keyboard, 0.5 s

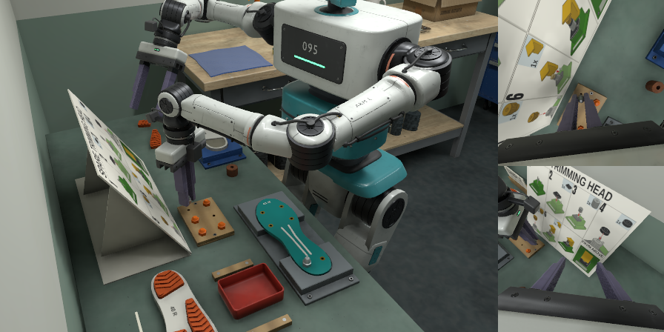R -276 509 1046, -30 82 -49, -85 0 52, 76. L -157 649 840, 0 100 0, 47 0 88, 16. Base. Camera 702, -1 55 83, 100 1 0

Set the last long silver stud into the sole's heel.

L> d86 r26 s52 q36 x16
